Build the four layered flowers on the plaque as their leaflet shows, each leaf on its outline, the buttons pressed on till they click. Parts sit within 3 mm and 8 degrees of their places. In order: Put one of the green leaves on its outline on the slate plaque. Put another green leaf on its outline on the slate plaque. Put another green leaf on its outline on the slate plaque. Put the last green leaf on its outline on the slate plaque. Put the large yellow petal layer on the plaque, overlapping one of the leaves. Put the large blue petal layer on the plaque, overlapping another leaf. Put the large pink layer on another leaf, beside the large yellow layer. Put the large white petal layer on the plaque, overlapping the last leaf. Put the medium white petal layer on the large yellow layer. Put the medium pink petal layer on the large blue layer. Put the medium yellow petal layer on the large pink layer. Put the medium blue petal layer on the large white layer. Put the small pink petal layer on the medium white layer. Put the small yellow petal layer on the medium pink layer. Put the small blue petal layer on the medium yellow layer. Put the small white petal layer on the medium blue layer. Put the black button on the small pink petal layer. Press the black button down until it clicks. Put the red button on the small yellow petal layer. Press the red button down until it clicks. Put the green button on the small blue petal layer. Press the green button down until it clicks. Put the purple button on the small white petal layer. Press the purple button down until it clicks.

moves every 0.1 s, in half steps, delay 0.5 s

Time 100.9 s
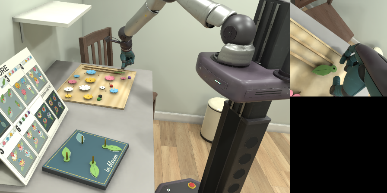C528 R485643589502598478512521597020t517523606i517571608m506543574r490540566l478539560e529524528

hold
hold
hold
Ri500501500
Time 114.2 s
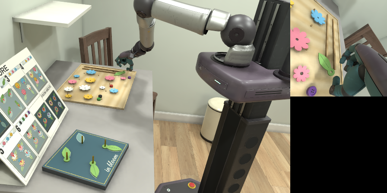C528 R485644588498597525412487546020t517522606i517572608m506544574r490540566l479539560e506539500

hold
R502500499
Rt500505500i500495500
hold
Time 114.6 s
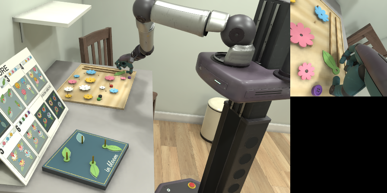C528 R485649588498597526412486545020t517522606i517572608m506544574r490540566l479539560e505544500

Ri500495500
Ri500495500
Rt500501500i500495500
Rt501501500i501495500
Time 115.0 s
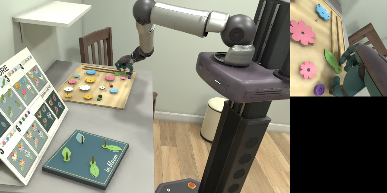C528 R485650588497597526412485545017t517524606i517569608m506544574r490540566l479539560e506544500

Rt501503500i501495500
Rt500504500i501495500
Rt500504500i501495500
Rt500500499i500499499
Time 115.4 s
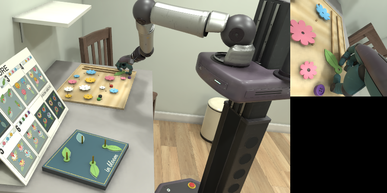C528 R485650588497597526412485545011t517528606i518564608m506544574r490540566l479539560e506545500

Rt500503498i500496497m500500498r500500499l500500499
Rm500500497r500500497l500500497
Rt500504499i500496498m500500497
Rt500503499i500496499m500500497r500500497
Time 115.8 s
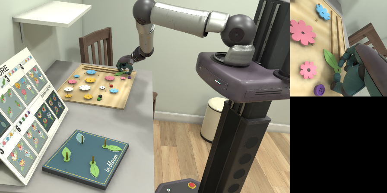C528 R485650588497597526412485545007t517530607i519560609m506544574r490540566l479539560e506545500

Rt500503502i500497502m500500503r500500502l500500502
Rt500503502r500500503
Rt500503501i500497501
Rt500504500
